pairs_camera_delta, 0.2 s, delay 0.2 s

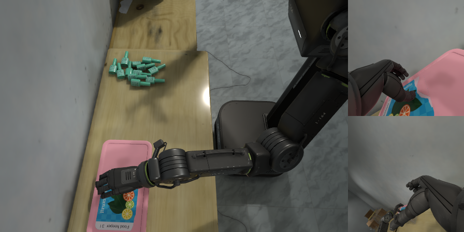R 28 -388 705, 9 84 -53, -100 6 -7, 81, tips 13 -10 103, 18 89 104, 3 90 105, -11 90 102, -24 88 86. L -166 185 652, -45 50 74, 88 11 46, 39, tips 12 -16 104, 18 -67 105, 3 -67 105, -10 -68 102, -23 -69 92. Camera 777, 1 -49 -87

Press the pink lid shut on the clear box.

R: position x=-3 y=+2 z=+0 rotation rx=+0.1 ry=+0.0 rz=+0.0 | L: position x=-1 y=-12 z=-22 rotation rx=+0.0 ry=-0.1 rz=+0.0 grip=+16 thumb thumb_x=+1 thumb_y=+17 thumb_z=+0 index index_x=+0 index_y=+0 index_z=+0 ring ring_x=+0 ring_y=+0 ring_z=+0 little little_x=+0 little_y=+0 little_z=+0
